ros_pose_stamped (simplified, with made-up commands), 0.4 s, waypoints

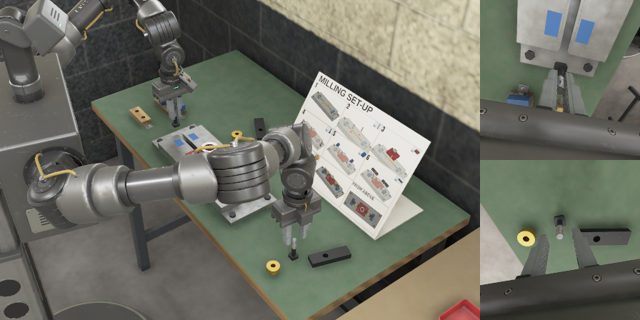R 570 -306 77, 0 0 -100, 99 17 0, 34. L 428 260 98, -1 0 -100, -97 -25 1, 10. Base. Camera 108 -1228 1163, 26 73 -64, 94 -34 -1
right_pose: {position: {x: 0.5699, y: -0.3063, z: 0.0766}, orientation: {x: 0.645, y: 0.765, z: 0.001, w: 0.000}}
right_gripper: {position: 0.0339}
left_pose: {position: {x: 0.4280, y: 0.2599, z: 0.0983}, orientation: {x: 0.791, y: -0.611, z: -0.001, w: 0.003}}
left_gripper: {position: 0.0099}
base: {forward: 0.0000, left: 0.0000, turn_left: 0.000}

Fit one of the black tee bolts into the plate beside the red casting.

right_pose: {position: {x: 0.5698, y: -0.3064, z: 0.0433}, orientation: {x: 0.644, y: 0.765, z: 0.001, w: 0.001}}
left_pose: {position: {x: 0.4285, y: 0.2545, z: 0.0598}, orientation: {x: 0.794, y: -0.608, z: 0.000, w: 0.003}}
left_gripper: {position: 0.0000}
base: {forward: 0.0002, left: 0.0000, turn_left: 0.000}
